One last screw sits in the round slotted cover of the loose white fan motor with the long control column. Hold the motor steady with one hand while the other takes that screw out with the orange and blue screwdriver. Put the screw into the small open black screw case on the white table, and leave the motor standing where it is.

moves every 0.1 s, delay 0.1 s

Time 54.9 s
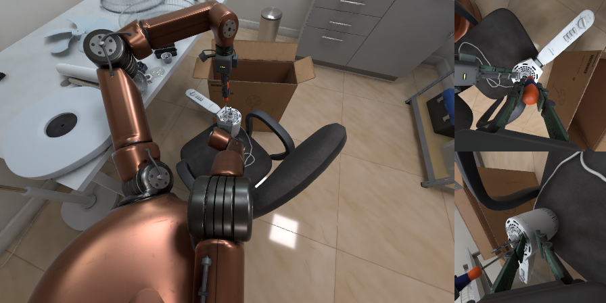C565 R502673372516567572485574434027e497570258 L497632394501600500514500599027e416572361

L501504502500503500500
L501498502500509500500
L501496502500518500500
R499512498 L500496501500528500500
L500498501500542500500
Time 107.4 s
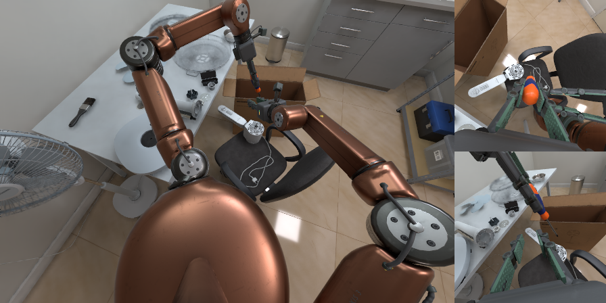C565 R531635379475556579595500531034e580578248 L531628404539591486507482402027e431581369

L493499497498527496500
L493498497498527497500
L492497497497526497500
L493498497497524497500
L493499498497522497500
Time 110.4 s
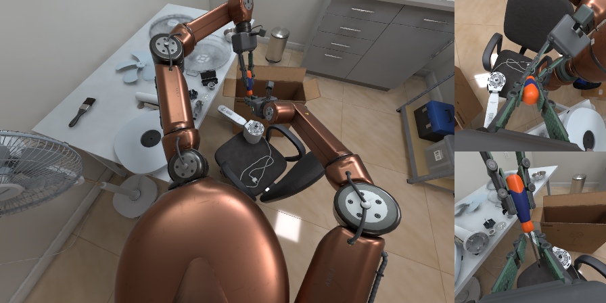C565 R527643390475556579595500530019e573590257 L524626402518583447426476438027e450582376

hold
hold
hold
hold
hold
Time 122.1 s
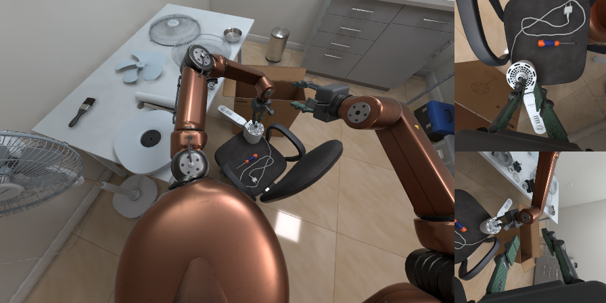C565 R565608362475556579484417553060e601585225 L546701403501600502408501462022e471593382

L498502534499466500500
L499514525499474500500
L499527517500482500500e514513501
L499538509501490500500
L500541504501496499500
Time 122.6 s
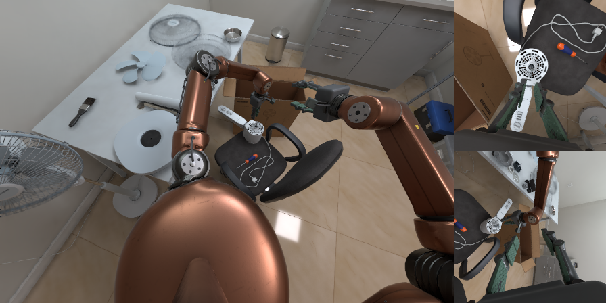C565 R566608362475556579484417553060e601586225 L545707415500600500434500425022e475599382

L499538501
L500531500
L500519500
hold
hold
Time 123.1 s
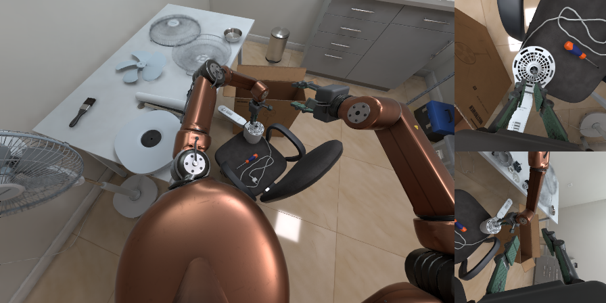C565 R566609362475556579484417553060e601586225 L545722416500600500435500424022e480607383

hold
L500506500
L500513500
L499517500
L499516500
L499514500
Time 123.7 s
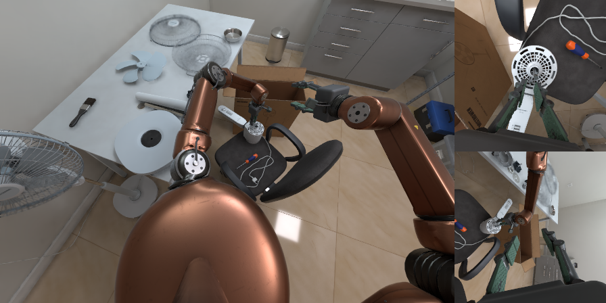C565 R566609362475556579484417553060e601586225 L545726416501600500435501424022e481610383

L500512500
L499508500
hold
hold
L500499499500500500478
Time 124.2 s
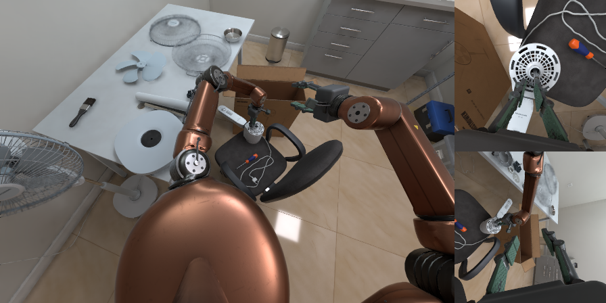C565 R566609362475556579484417553060e601586225 L545731416501600500435501424022e483613383

hold
hold
hold
hold
hold
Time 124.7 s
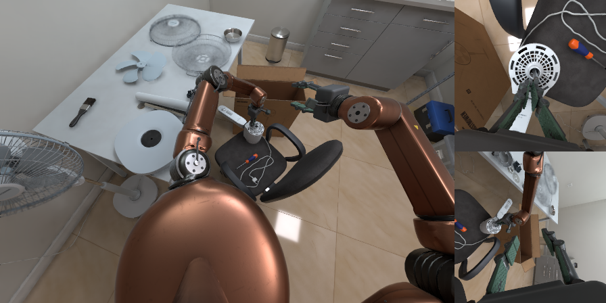C565 R566609362475556579484417553060e601586225 L545731416501600500435500424006e483613383

hold
hold
hold
hold
L501493500
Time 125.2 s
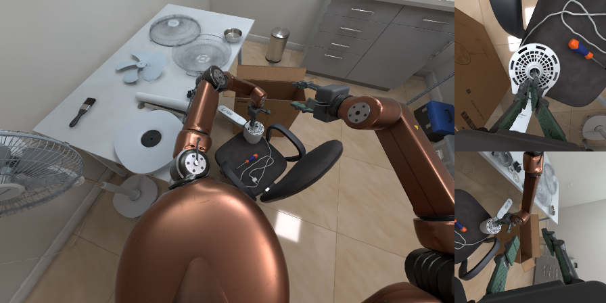C565 R566609362475556579484417553060e601586225 L545731416501600500435500424006e483613383

L501485500
L500477500
L499471500
L499458500500497500500e489473500
L500446500501494499500
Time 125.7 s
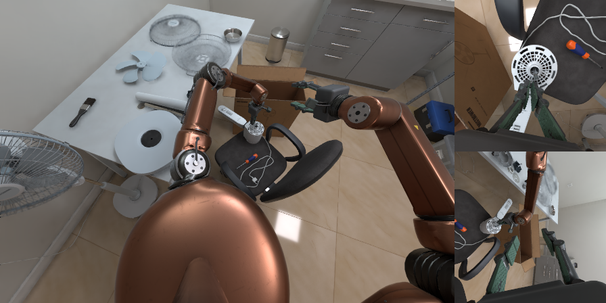C565 R566609362475556579484417553060e601586225 L545722416501600500435501424006e479606383

L500437499502485496500
L499436499504477494500
L500435500505470492500
L500435500505467491500
L498436501505465491500
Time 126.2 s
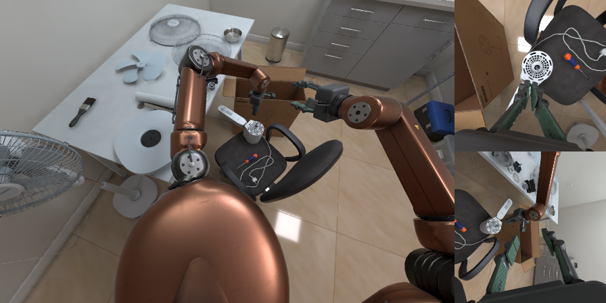C565 R565608362474556579484417553060e601586225 L545694416508599508462511408006e464590381

L494439503505464490500
L486446506505464491500
L480454510505465490500
L470465515506465491500
L463474519506464490500
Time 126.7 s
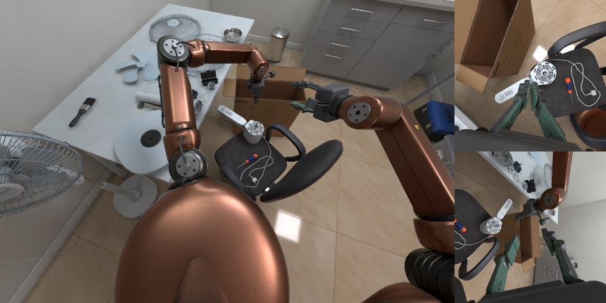C565 R565608362474556579484417553060e601586225 L541671418515596522513520403006e451584378

L455482522506464491500
L451487524506464490500
L448490525506464491500
L447491525506464490500e467505486
L447491526506464491500e469506486
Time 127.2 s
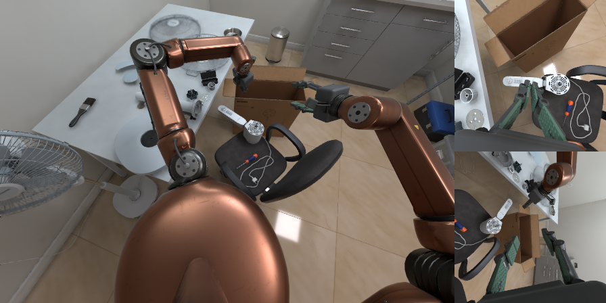C565 R565608362474556579484417553060e601586225 L521662429512591539566522428006e433583371

L447491525506465490500
L446491526506464491500
L446491526506464491500
L447491525507464491500
L448492525507465491500e487503492
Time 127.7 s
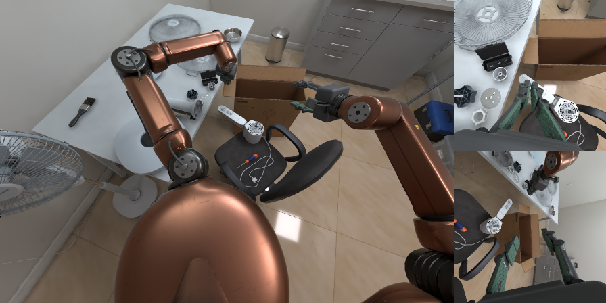C565 R565608362475556579484417553060e601586225 L496658441500586551597513477006e421585365

L452494525506468492500e491504495
L458498525505473493500
L468506527503481495500
L476514529502489497500
L485518528501495499500
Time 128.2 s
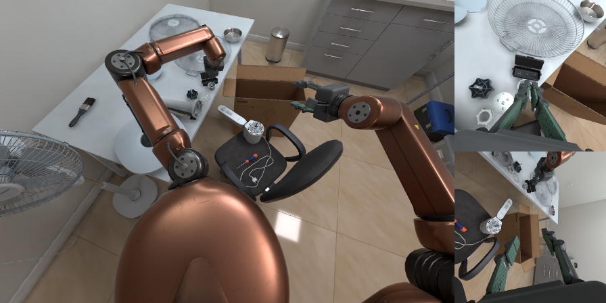C565 R565608362475556579484417553060e601586225 L475658454485582555597500526006e419586364

L491518524
L495511515501500500500
hold
L500500501
hold
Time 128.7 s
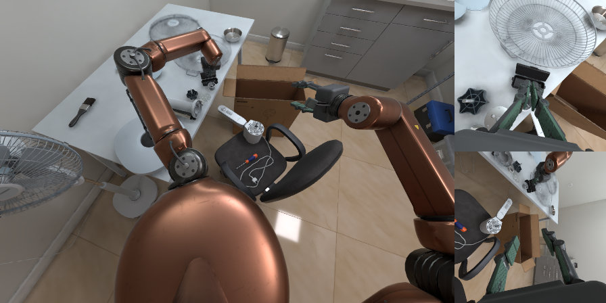C565 R565608362475556579484417553060e601585225 L471663462484582555596500529006e422586366

hold
L500499499
hold
hold
L500499499
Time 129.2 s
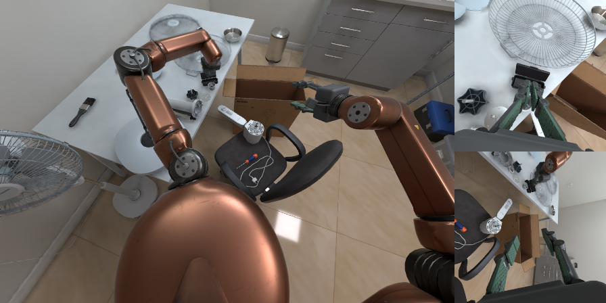C565 R565608362475556579484417553060e601586225 L471663462484582555596500528006e422586366

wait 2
L496507500500501500500
L493515500
L489523501500502500500
L490524502
L492520503
L495516503500501500500
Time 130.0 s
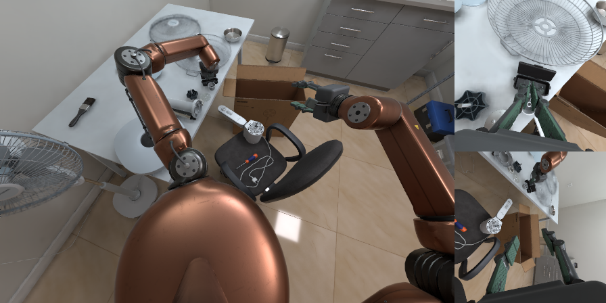C565 R565608362475556579484417553060e601586225 L468670462485582555596500527006e422586366

L497513503
L498511503
L499507502
L500503500500500500513
hold
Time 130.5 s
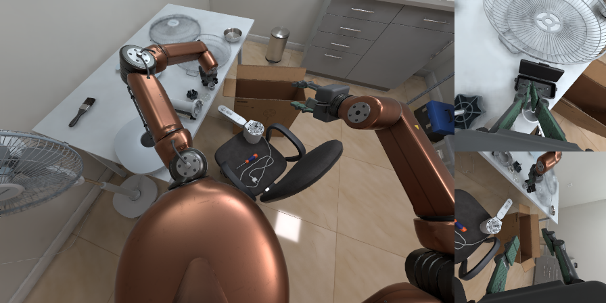C565 R565608362475556579484417553060e601586225 L466677464485582555597500526006e425586367

L500499499
hold
hold
hold
hold
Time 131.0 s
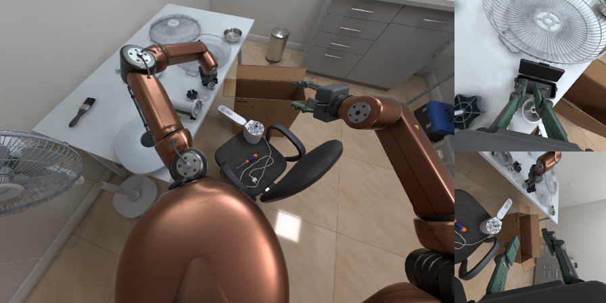C565 R565608362475556579484417553060e601586225 L467677464485582555597500526019e425586368

hold
L500500500
hold
L501500500
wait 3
L500490497e492503496
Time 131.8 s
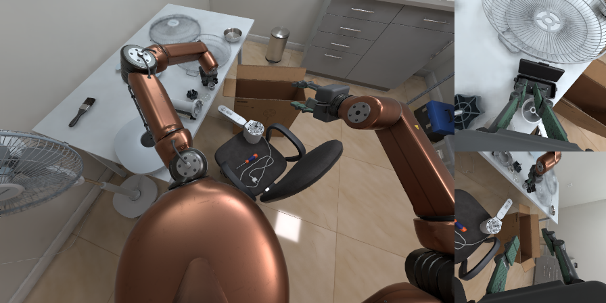C565 R565608362475556579484417553060e601586225 L467677464485582555597500526019e425586368

L501482494
L502474490502500500500
L503471485503500501540
L506466478507500502540
L508461471511500503540
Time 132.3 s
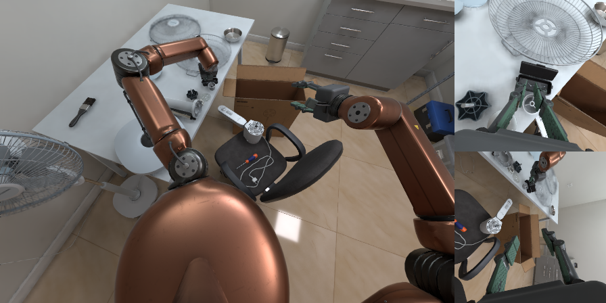C565 R566608362475556579484417553060e601586225 L468668460485580558597500526023e420586365

L509457465514500504540e475502481
L509457465514499504536
L508464471512499503500
L506474479509499503500
L503486488505500502500
